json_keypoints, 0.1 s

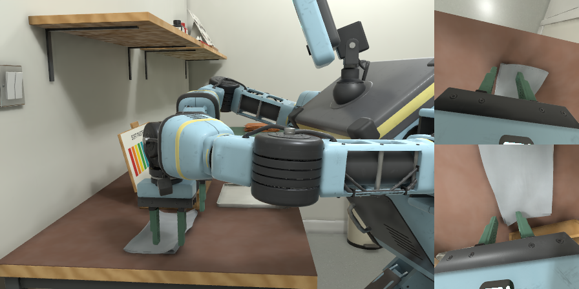R 487 -171 829, 0 0 -100, 94 -34 0, 39. L 565 26 828, 0 0 -100, 94 -34 0, 42. Base. Camera 627 831 1152, -20 -97 -16, -98 20 -2
{"right": {"points": [487.1, -171.1, 949.3, 459.3, -161.5, 829.3, 515.0, -181.5, 829.4]}, "left": {"points": [564.9, 26.3, 947.9, 594.2, 15.3, 828.0, 536.1, 36.7, 827.8]}, "base": [0.0, 0.0, 0.000]}

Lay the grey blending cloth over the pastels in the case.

{"right": {"points": [486.3, -170.8, 938.7, 458.5, -161.0, 818.7, 514.3, -181.0, 818.8]}, "left": {"points": [564.4, 26.2, 936.7, 593.8, 15.1, 816.8, 535.7, 36.5, 816.6]}, "base": [0.2, 0.0, 0.000]}
